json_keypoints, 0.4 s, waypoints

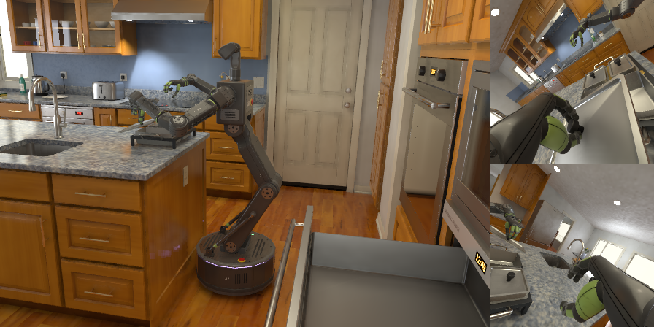R 563 -338 1173, 24 56 -79, 57 58 58, 44, tips 15 17 124, 24 76 125, 6 76 125, -10 40 66, -22 39 59. L 515 229 1078, 13 -32 -94, -38 86 -34, 21, tips 15 -29 124, 24 -63 125, 6 -68 125, -10 -42 56, -22 -42 51. Base. Camera -519 2397 1487, 19 -95 -27, -98 -20 2
{"right": {"points": [534.0, -405.5, 1267.8, 544.5, -357.1, 1153.9, 580.9, -319.8, 1191.1], "thumb": [14.8, 17.4, 124.4], "index": [24.0, 76.5, 125.4], "middle": [6.2, 76.4, 125.4], "ring": [-9.7, 40.3, 66.3], "little": [-21.5, 38.9, 59.5]}, "left": {"points": [499.2, 267.3, 1191.0, 507.5, 246.9, 1071.2, 523.2, 211.8, 1085.3], "thumb": [14.8, -29.3, 124.2], "index": [23.6, -62.7, 125.3], "middle": [6.0, -67.8, 125.4], "ring": [-10.4, -41.8, 56.0], "little": [-22.0, -41.9, 51.0]}, "base": [0.0, 0.0, 0.000]}

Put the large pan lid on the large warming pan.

{"right": {"points": [534.0, -405.7, 1267.7, 544.4, -357.3, 1153.8, 580.9, -319.9, 1191.0], "thumb": [14.6, 17.4, 124.4], "index": [24.0, 77.0, 125.4], "middle": [6.2, 76.3, 125.4], "ring": [-9.8, 40.4, 66.5], "little": [-21.3, 38.9, 59.5]}, "left": {"points": [450.0, 168.0, 1186.2, 484.4, 151.3, 1071.7, 494.6, 129.1, 1081.0], "thumb": [14.8, -41.3, 121.2], "index": [22.7, -57.1, 123.6], "middle": [5.8, -62.4, 123.7], "ring": [-10.5, -42.4, 56.0], "little": [-21.6, -41.9, 50.9]}, "base": [0.1, 0.0, 0.000]}
